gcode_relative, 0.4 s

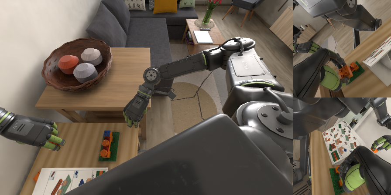R 255 -62 927, -21 26 -94, -48 82 33, 0, tips 21 44 80, 17 48 125, 6 43 74, -10 40 67, -22 39 60. L 296 229 996, -4 2 -100, 58 81 -1, 26, tips 15 -26 124, 24 -67 125, 6 -67 125, -10 -42 56, -22 -42 51. Base. Head -26 58. Camera 85 -30 1424, 48 -23 -85, -44 -90 0

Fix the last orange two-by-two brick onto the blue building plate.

T1 G91 G1 X0.0 Y-0.3 Z0.0
T2 G91 G1 X18.9 Y-70.7 Z-62.0 A0.1 B-0.4 C4.2 S11.4
